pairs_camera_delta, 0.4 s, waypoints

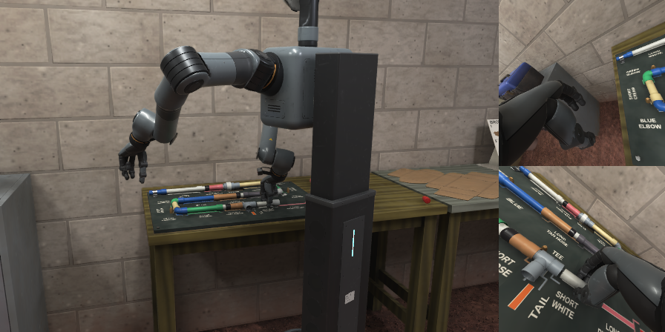R 70 143 1647, -4 98 22, -29 -22 93, 13, tips 17 30 123, 25 59 125, 6 59 124, -13 42 57. L -381 36 1415, -1 98 22, 73 16 -66, 56, tips 16 -11 123, 27 -83 124, 6 -83 124, -13 -40 67. Base. Camera 543, 0 -97 -23

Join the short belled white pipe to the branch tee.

R: position x=-6 y=+0 z=-2 rotation rx=-0.5 ry=-0.3 rz=+1.4 grip=-13 thumb thumb_x=+4 thumb_y=+31 thumb_z=-13 index index_x=-1 index_y=-16 index_z=-6 middle middle_x=+0 middle_y=-14 middle_z=-7 ring ring_x=+0 ring_y=+0 ring_z=+0 | L: position x=+1 y=-1 z=+1 grip=+1 thumb thumb_x=+1 thumb_y=+1 thumb_z=+1 index index_x=+0 index_y=+0 index_z=+0 middle middle_x=+0 middle_y=+0 middle_z=+0 ring ring_x=+0 ring_y=+0 ring_z=+0 | base forward=+0 left=+0 turn_left=+0.0
